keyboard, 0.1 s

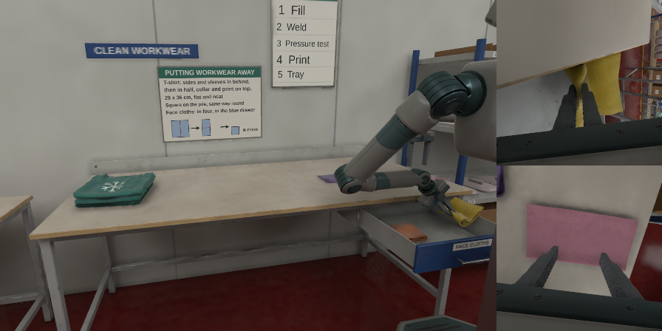R 867 388 1524, 0 100 0, 98 0 21, 80. L 905 555 1278, 72 68 15, 67 -73 15, 11. Base. Camera 1285, 0 24 97, 100 2 0

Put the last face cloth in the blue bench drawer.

L> a6 f7 s1 x3
